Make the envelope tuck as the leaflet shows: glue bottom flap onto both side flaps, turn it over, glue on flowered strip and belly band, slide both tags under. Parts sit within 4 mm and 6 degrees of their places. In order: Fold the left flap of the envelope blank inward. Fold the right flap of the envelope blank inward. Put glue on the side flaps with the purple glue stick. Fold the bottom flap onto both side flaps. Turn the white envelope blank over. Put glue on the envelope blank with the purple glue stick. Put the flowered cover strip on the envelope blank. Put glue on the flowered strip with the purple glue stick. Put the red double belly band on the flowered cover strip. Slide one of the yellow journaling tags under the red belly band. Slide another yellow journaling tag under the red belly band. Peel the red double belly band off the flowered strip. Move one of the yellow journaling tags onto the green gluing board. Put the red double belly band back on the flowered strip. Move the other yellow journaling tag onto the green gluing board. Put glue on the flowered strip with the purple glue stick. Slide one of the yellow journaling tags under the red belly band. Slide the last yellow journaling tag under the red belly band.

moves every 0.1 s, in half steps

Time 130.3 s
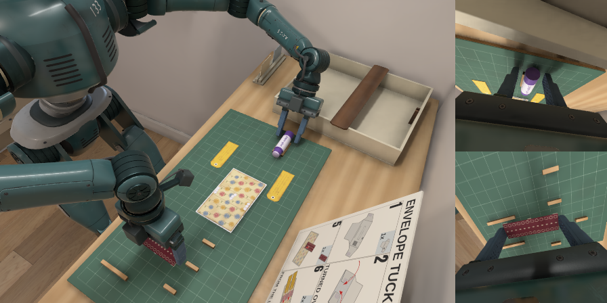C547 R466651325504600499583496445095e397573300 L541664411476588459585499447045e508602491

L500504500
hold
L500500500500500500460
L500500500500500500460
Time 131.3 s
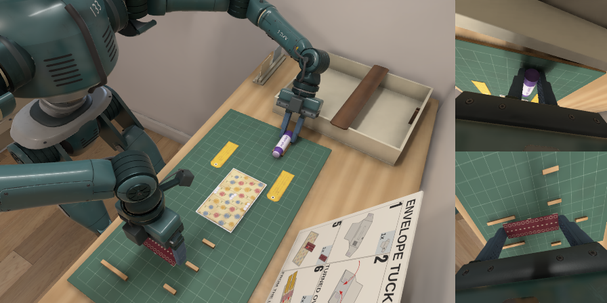C547 R466651325504600499583496445095e397573300 L541664411476588459585499447024e508602491

L495476496502502496500
L492452491504506491500
L488446477509518476500
L484452466514530461500e511458477
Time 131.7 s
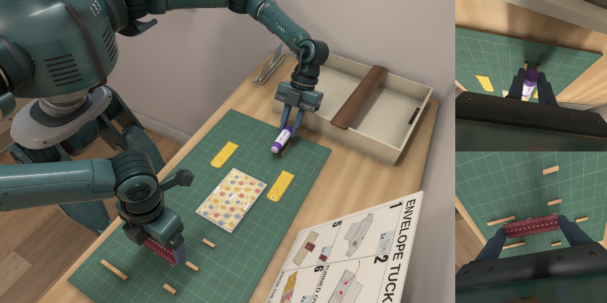C547 R466651325504600499583496445095e397573300 L539656409482592464581493442024e509598491

L479458454517538452500
L475462452520540448500
L470464451519542446500
L465466451519542446500
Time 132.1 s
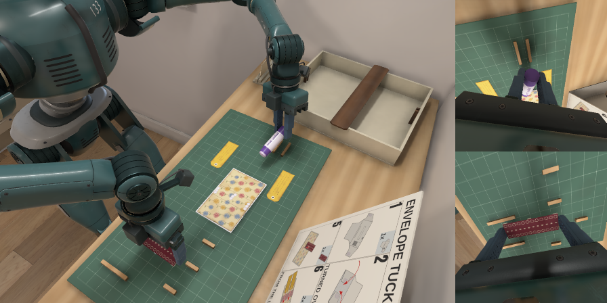C547 R466651325504600499583496445095e397573300 L534649400507597477557477421024e511589483

L459466448519540446500
L453466447519540446500
L449468447520540448500
L444472447520540448500
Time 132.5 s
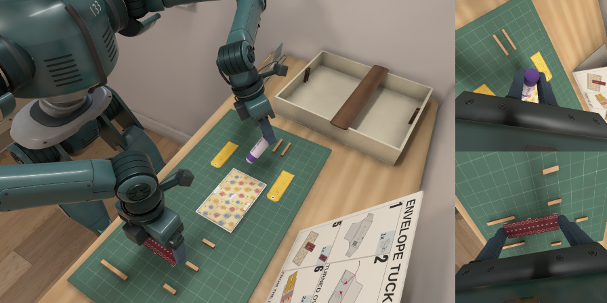C547 R466651325504600499583496445095e397573300 L523640387544588484515475404024e512582469

L436476445519542446500
L430480447519542446500
L426486449518540449500
L429496452517536455500
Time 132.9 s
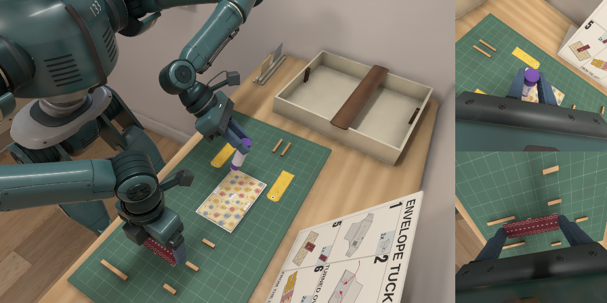C547 R466651325504600499583496445095e397573300 L508636375570567476476491403024e508576448

L442508463510522470500
L457518472503510486500
L477516486502504496500
hold
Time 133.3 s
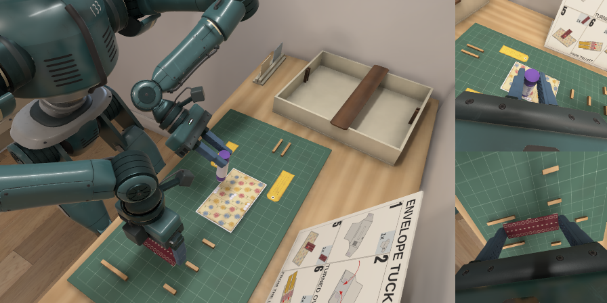C547 R466651325504600499583496445095e397573300 L498638369577558472465500406024e503577435

hold
hold
hold
L500522500
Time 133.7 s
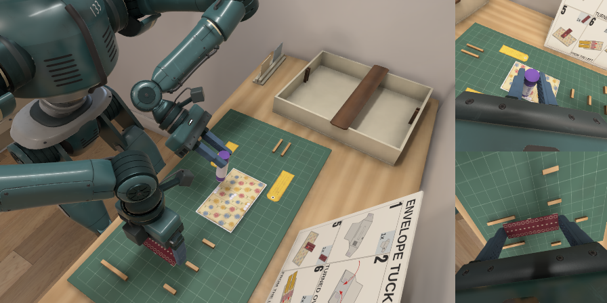C547 R466651325504600499583496445095e397573300 L498639369576558472465500406024e503577435

L501542502
L501538502
L500522500
L498512501
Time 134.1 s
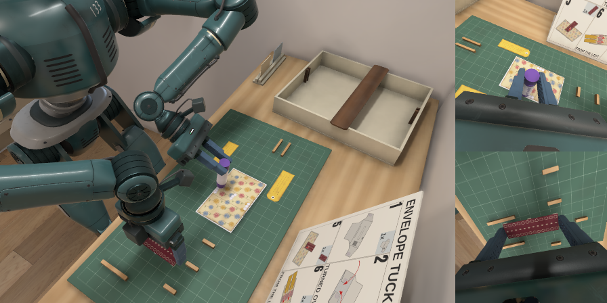C547 R466651325504600499583496445095e397573300 L499646369576558472465500406024e503582434

hold
hold
L494502490500502500500
L489502481500506500500
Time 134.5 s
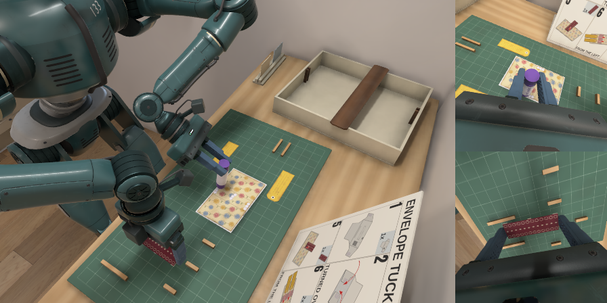C547 R466651325504600499583496445095e397573300 L498646368577557471465500406024e503582433

L484504477500506500500
L487500480500506500500
L500488481
L516476483
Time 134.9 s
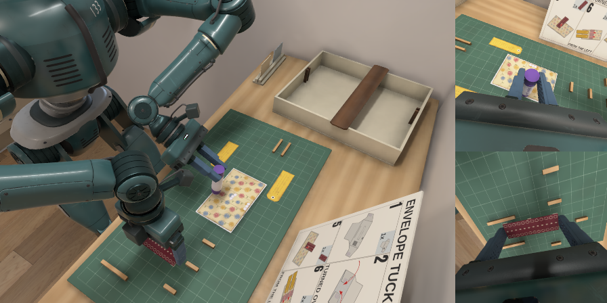C547 R466651325504600499583496445095e397573300 L496645364575557468461500408024e501581430

L533480477
L545496470500502500500
L535512476
L517522490
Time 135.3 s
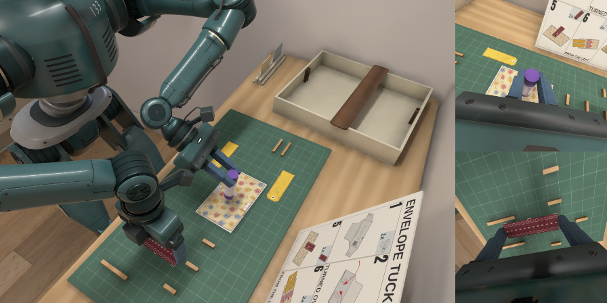C547 R466651325504600499583496445095e397573300 L503643359575557468461500408024e502580432

L510516505498498501500
L512506516498494501500
L515502524500494500500
L517500520503494501500
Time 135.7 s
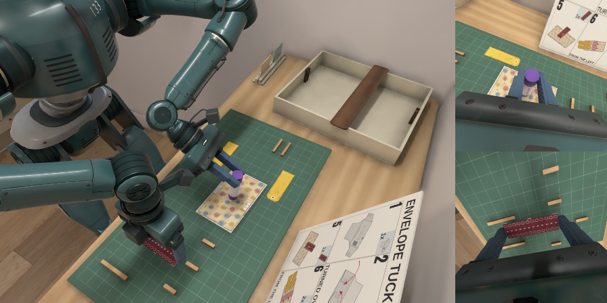C547 R466651325504600499583496445095e397573300 L506646361576557469463499407024e503581434

L529490498502496503500
L545480477503498505500
L545494470502500508500
L537514473501502506500
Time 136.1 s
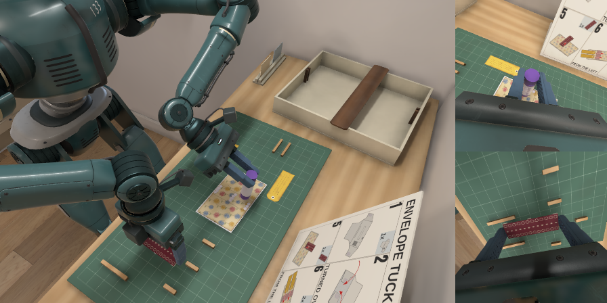C547 R466651325504600499583496445095e397573300 L514644358574561472465500406024e504580435

L516514476501504502500
L494504478500506500500
L485500479500506500500
L487496480500506500500
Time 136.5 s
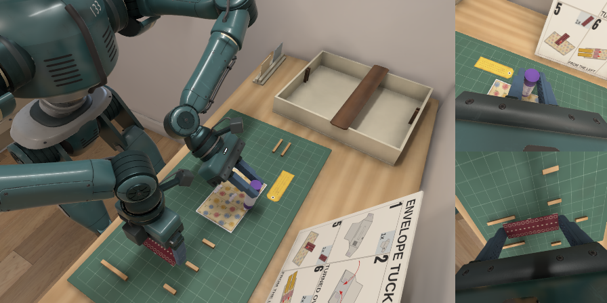C547 R466651325504600499583496445095e397573300 L515645354573562470462500407024e503582433

L495472491
L505448509499498506500
L523454530493486519500
R505500504 L539476549489472532500
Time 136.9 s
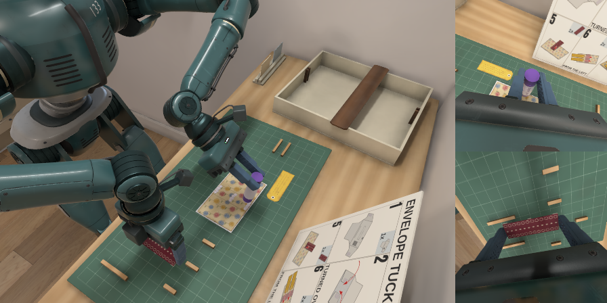C547 R466651325504600499583496445095e397573300 L516638355569566470464496407024e504577437

R533506531 L551500565487462543500
R563512560 L558514575483456553500
R575514576500502500500 L556524580481454556500
R576512578e590504551 L550528582482454555500
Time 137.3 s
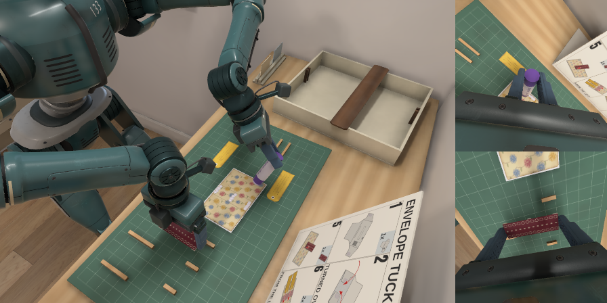C547 R477653336503600499583497444096e411574305 L528640370548585480500477403024e510581455

R572512575 L543530582482454555500
R570518572 L538532582482454555500
R557526559500500500500 L531534582483454553500
R542530545 L526534580483454553500
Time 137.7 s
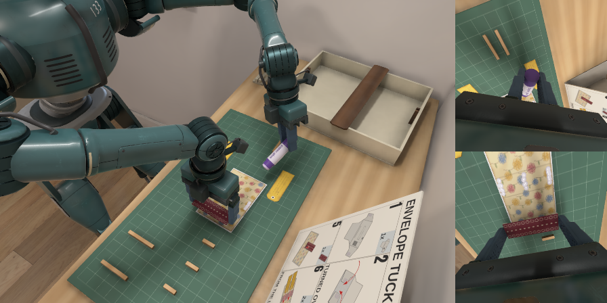C547 R491656350503600500583497444096e428577317 L536646386520596480539473412024e512589473

R522520524 L518534578482454555500
R509506506 L512536577482456555500
L506534574481456554500
L503532566484458550500
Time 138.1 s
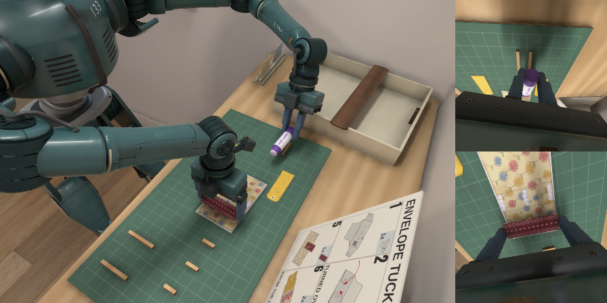C547 R495660354503600500583497444095e431579320 L540653403488594468575487435024e510597489

L502532541489474532500
L499530514
L497530499
L499528498e501502494
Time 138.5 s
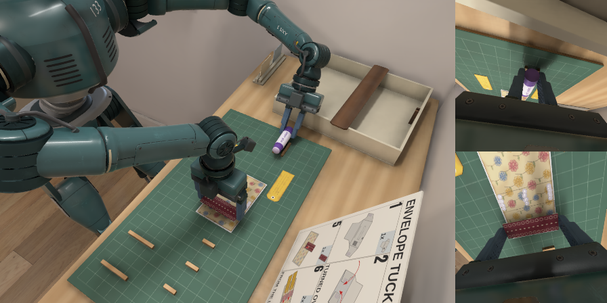C547 R495660354503600500583497444095e431579320 L540661411476588459585499448024e508601492

L500520500
L502510499500500500522
L500506500
hold
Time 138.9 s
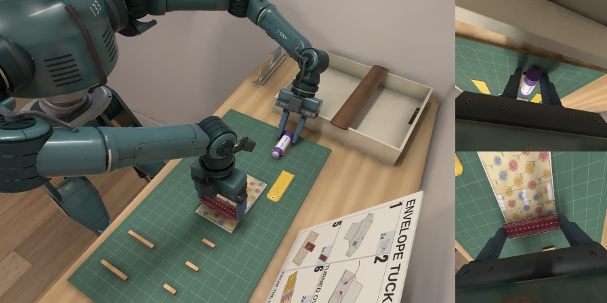C547 R495660354503600500583497444095e431579320 L540664411476588459585499448039e508601491

hold
hold
hold
R526506538
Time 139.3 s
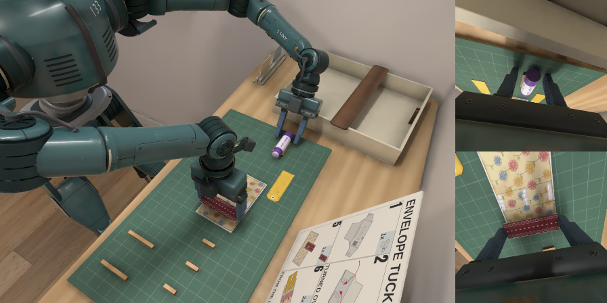C547 R495660354503600500583497444095e431579320 L540664411476588459585499448046e508601491

R548512571
R537510557
R511502519499500498500
hold
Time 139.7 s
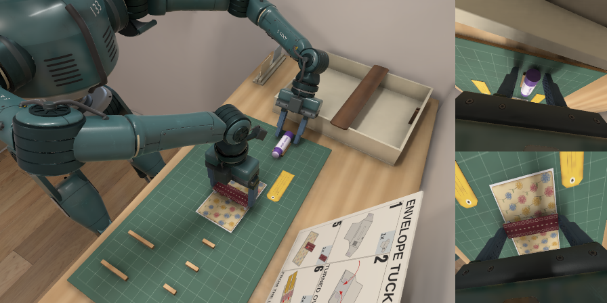C547 R502661364504600499583497444095e438582329 L540664411476588459585499448046e508601492

hold
R502508499
R501514497
R499516498
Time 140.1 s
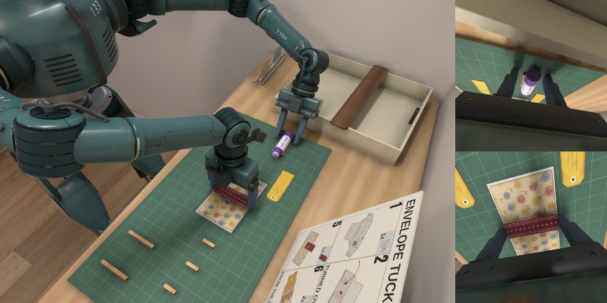C547 R502663364504600499583497444095e438583328 L540664411476588459585499448046e508601492

R499514498
R500512500
R500510500
hold
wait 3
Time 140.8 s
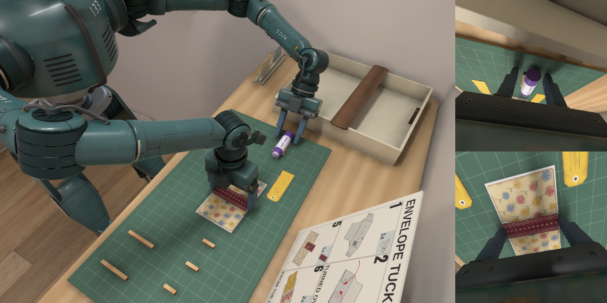C547 R502664363503600499583497444095e438584329 L540664411476588459585499448046e508601491

hold
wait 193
R499504498
R499498498
R500492500
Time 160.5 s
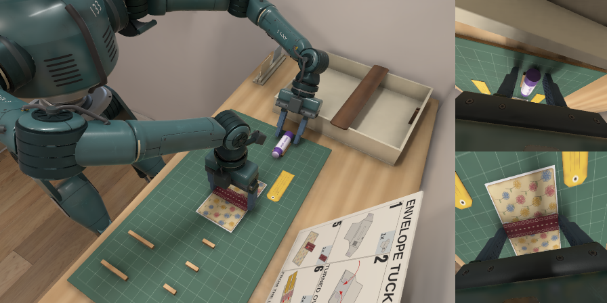C547 R502664363504600499583497444095e438584328 L540664411476588459585499448046e508601492

R500488500
hold
hold
R500500500
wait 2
R500504500
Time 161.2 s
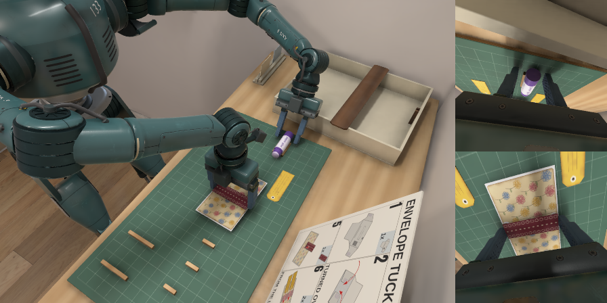C547 R502663363504600499583497444095e438583328 L540664411476588459585499448046e508601492

R500506500
R500508500
R500508500
hold
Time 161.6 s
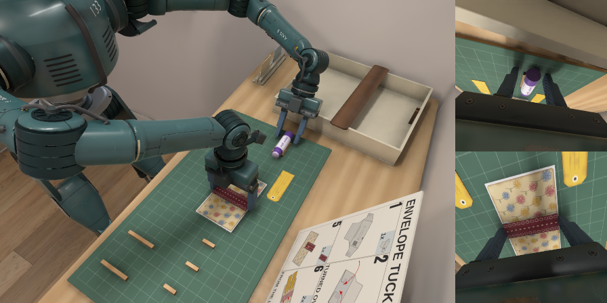C547 R502664363504600499583497444095e438584328 L540664411476588459585499448046e508601492

R500500500499500498510
R500500500499500498507
hold
hold
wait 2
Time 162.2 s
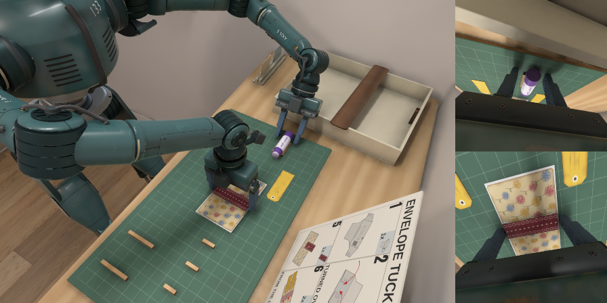C547 R502664363504600499583496444102e438584328 L540664411476588459585499448046e508601492

R497478499502502499500 L499472491503500498500
R493456497503504498460 L498446478509500495505
R488458496509512488460e471466468 L495452447521502485500
R485474495517522478460e456472452 L493478420538502477500
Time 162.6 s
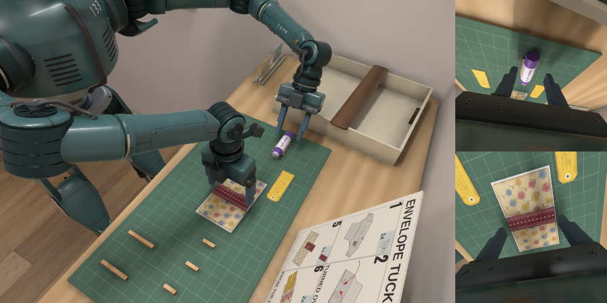C547 R500658363509600502580494440091e435579325 L540656405481592467585498448051e510597486

R482482490526534463460 L489492399547502473500
R480484486533542454460 L489498401546502472500
R477488489533542454460 L491506424531502481500
R476494491532540457460 L495514449514500492500
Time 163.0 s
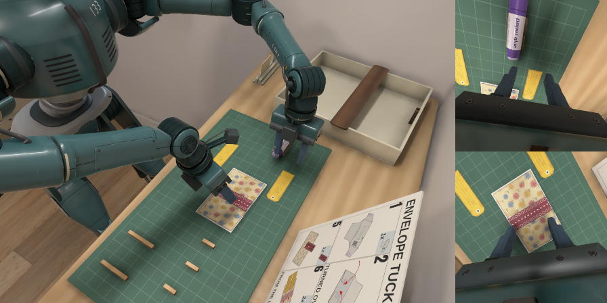C547 R496654360541590515556488418055e418576309 L537656385498600497584500446051e511591456

R477498493532538460460 L497520464507500496500
R477500493529536463460 L497514476
R475502490526534465463 L498506489
R475508490518524472500 L502500499499500498500
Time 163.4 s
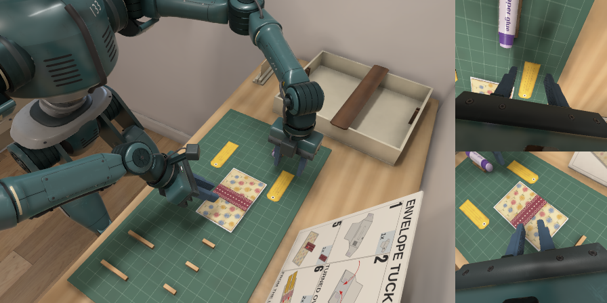C547 R490654358569570517529495404019e402591299 L537659380500600500584500446051e510593449

R478516490509514485500 L500500500
R486514492
hold
R500502500
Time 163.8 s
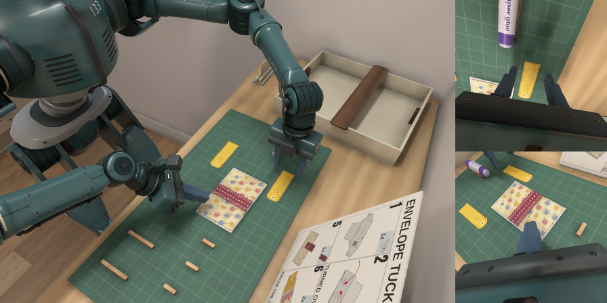C547 R487656357575565516523498403000e395598297 L537659380500600500584499446051e510593449

R500502500500500500500
hold
hold
L503514501
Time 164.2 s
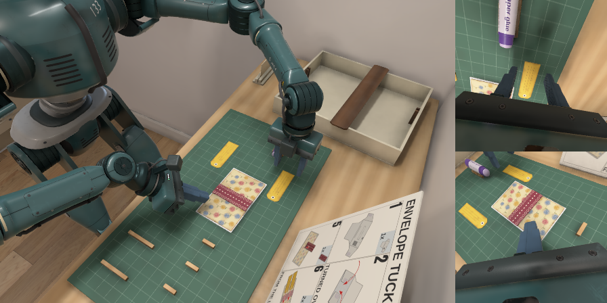C547 R487657357575565516523498403000e395598297 L537659380500600500584500446051e510593449

L503530501
L500534500
L500528500
L500518500
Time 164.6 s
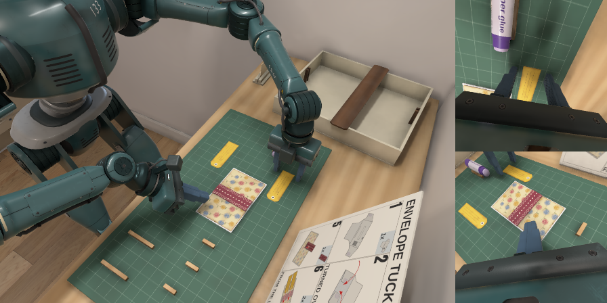C547 R487657357575565516523498403000e395598297 L537665380500600500584500446051e509596448

L500512500
L500506500
hold
R500500500 L500502500500500500481
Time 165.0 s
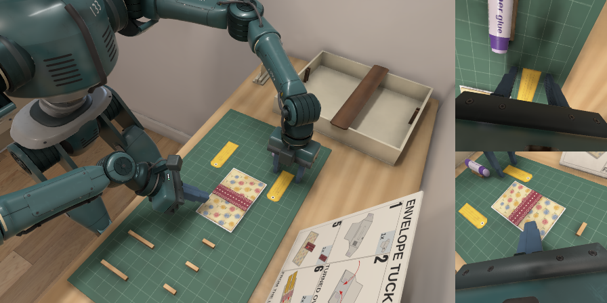C547 R487657357575565516523498403000e395598297 L537666380500600500584500446051e509596448

hold
hold
hold
hold
hold
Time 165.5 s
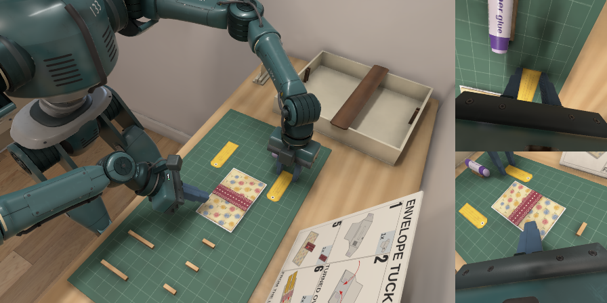C547 R487657357575565516523498403000e395598297 L537666380500600500584500446033e509596448

R500514500 L489474505
R500530500 L472448508499502498500
R498534501500498500500 L442454517498504497500
R497530499 L420482523497506495500
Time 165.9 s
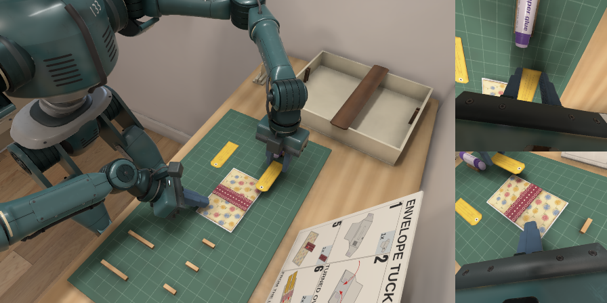C547 R487662357574565516524498403000e395602298 L528658382502600498583497444033e511592454

R500520500 L445496517
R500506500e503498501 L481500507
hold
hold
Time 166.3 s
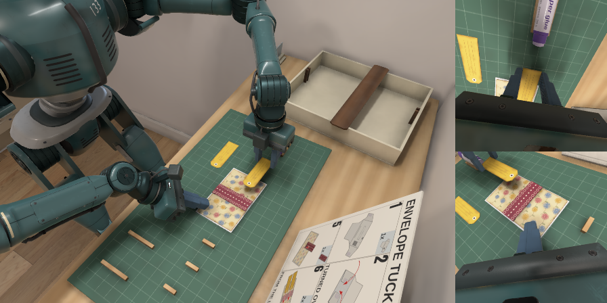C547 R487663357575564517524497403000e395603298 L523658384503600498582496443033e512591459

hold
hold
hold
L502500499
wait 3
L502516499503502498500
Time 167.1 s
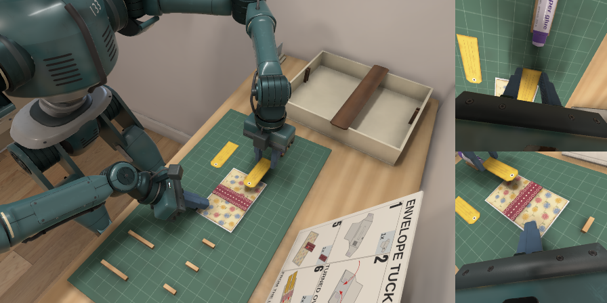C547 R487663357575564517524497403000e395603298 L523658384503600498582496443033e512591459

L502530499507502496500
L501528497507500496500
L499518494
L493510488
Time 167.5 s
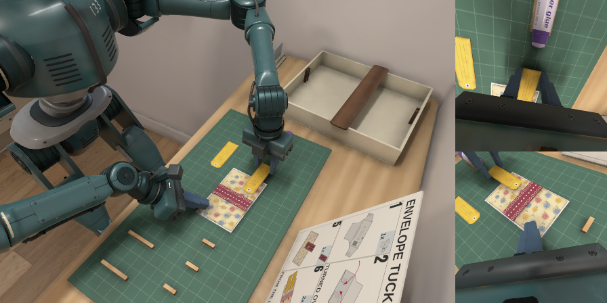C547 R487663357575564517524497403000e395603298 L523663383506600502582496443033e511593455

L489506481498502501500
L487502480
L486500481498500501500
L485500479
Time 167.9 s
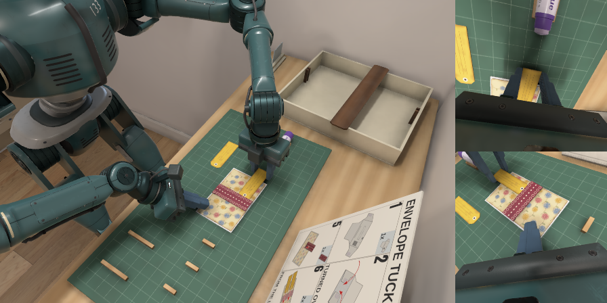C547 R487663357575564517524497403000e395603298 L520664379505600501581496442033e510593452

L486502478498500501500
L486502478498500501500
L486502478497500502500
L486502478
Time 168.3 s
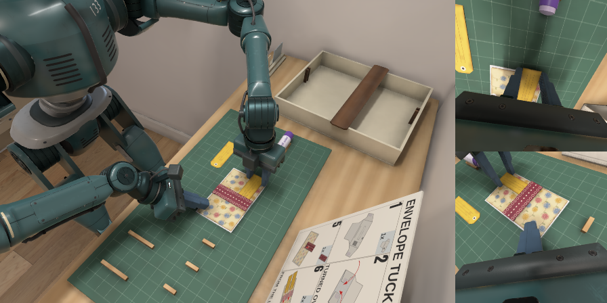C547 R487663357575564517524497403000e395603298 L517664374504600499582496442033e509594448

L486502478498500501500
L486500478
L486500478498500501500
L485502479e494494483
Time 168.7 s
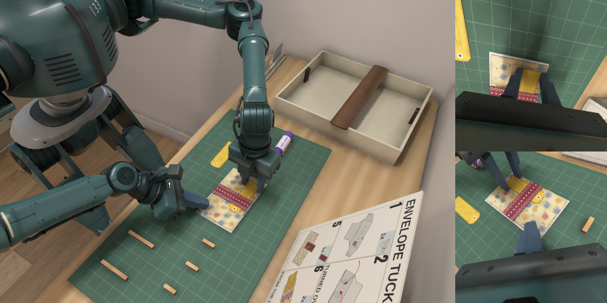C547 R487663357575564517524497403000e395603298 L514664370503600498582496442033e508595444

L487502482
L493500488
L498500497500500500503
hold
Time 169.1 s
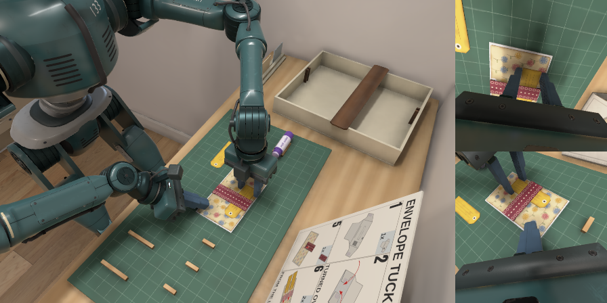C547 R487663357575564517524497403000e395603298 L512665367503600498582496442036e507594442

hold
L502500499
hold
hold
hold
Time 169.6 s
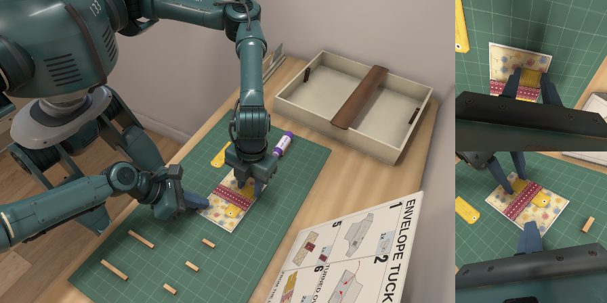C547 R487663357575564517524497403000e395603298 L512665367503600498582496442036e507594442

L502482503
L505464511500500500504
L512468528500498500500
L517484539
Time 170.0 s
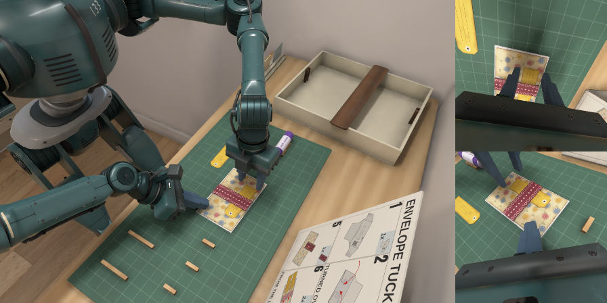C547 R487663357575564517524497403000e395603298 L513659370503600498582496443040e509591445

L512496528
L505500509
hold
hold
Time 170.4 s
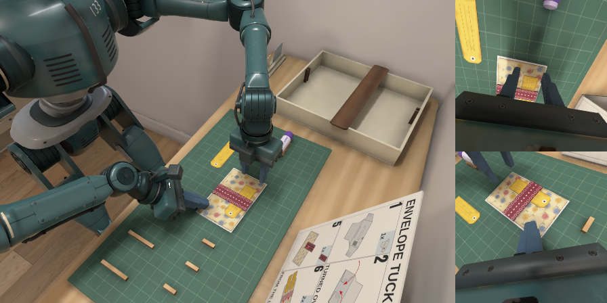C547 R487663357575564517524497403000e395603298 L515659374503600498582496443040e510591449

hold
hold
L494510487
L489518474
L486522469
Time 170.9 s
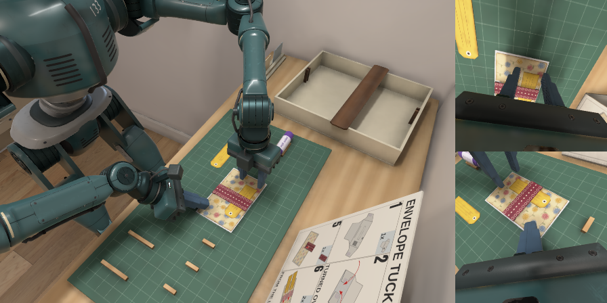C547 R487663357575564517524497403000e395603298 L513661370503600498582496443040e509592446

L488522472
L493518485
L497514495
L500508500
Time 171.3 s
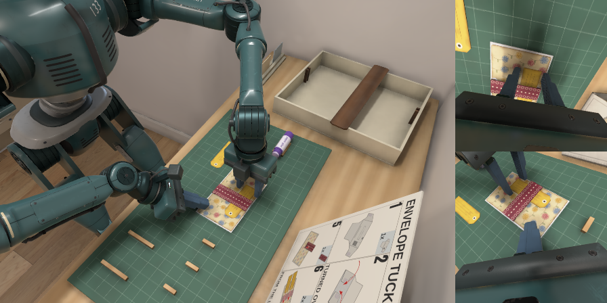C547 R487663357575564517524497403000e395603298 L512665367503600498582496443040e507594442

hold
hold
L500502500500502500491
hold
hold
